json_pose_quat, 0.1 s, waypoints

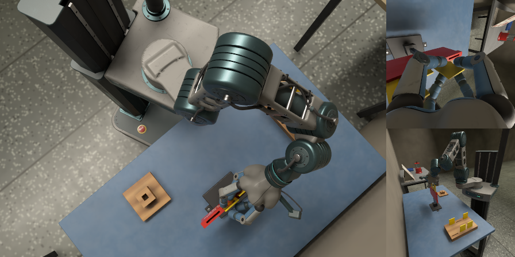R 400 -278 261, -27 -64 -72, -86 -18 48, 27, tips 0 -24 156, 23 0 157, 0 23 156, -23 0 156. Base. Camera 283 -247 1090, -7 12 -99, 90 44 -1
{"arm": {"position": [0.400, -0.278, 0.261], "rotation": [0.366, 0.763, -0.527, 0.075], "gripper": 0.027, "thumb": [0.000, -0.024, 0.156], "index": [0.023, 0.000, 0.157], "middle": [0.000, 0.023, 0.156], "ring": [-0.023, 0.000, 0.156]}, "base": [0.000, 0.000, 0.000]}

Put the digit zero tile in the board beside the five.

{"arm": {"rotation": [0.362, 0.764, -0.528, 0.076], "gripper": 0.036, "thumb": [0.000, -0.027, 0.157], "index": [0.029, 0.000, 0.157], "middle": [0.000, 0.028, 0.157], "ring": [-0.028, 0.000, 0.157]}}
